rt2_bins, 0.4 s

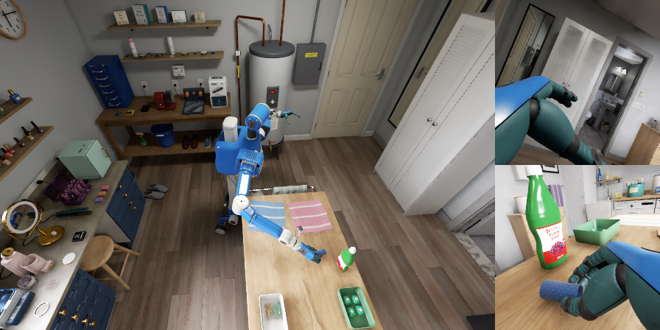R 558 -687 26, 69 34 -64, 52 -85 10, 23, tips 15 27 124, 21 63 125, 4 68 125. L 364 418 226, 66 -71 -24, -75 -58 -32, 96, tips 15 12 123, 21 -106 124, 4 -106 125. Base. Camera 267 -1284 1280, -14 70 -70, 98 18 -1

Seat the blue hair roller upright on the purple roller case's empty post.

0 125 163 179 128 134 147 237 129 131 128 128 126 128 128 126 128 128 128 128 128 128 128 0 128 128 128 128 128 128 128 128 128 128 128 128
